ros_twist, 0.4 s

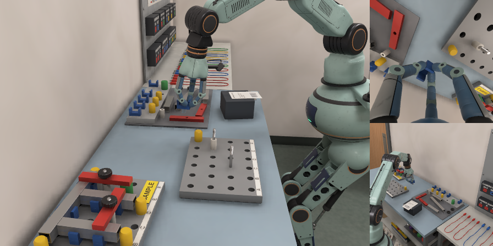R 535 382 985, 14 -3 -99, 0 100 -3, 13, tips 0 -21 146, 9 5 147, -10 6 146. Base. Camera 433 1397 1370, 10 -91 -41, -99 -11 0

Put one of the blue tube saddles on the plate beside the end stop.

twist: {linear: {x: -0.095, y: 0.193, z: -0.065}, angular: {x: -0.02, y: 0.00, z: 0.00}}
gripper: {position: 0.000}
thumb: {thumb_x: 0.000, thumb_y: 0.000, thumb_z: 0.000}
index: {index_x: 0.000, index_y: 0.000, index_z: 0.000}
middle: {middle_x: 0.000, middle_y: 0.000, middle_z: 0.000}
cmd_vel: {linear: {x: 0.000, y: 0.000}, angular: {z: 0.000}}
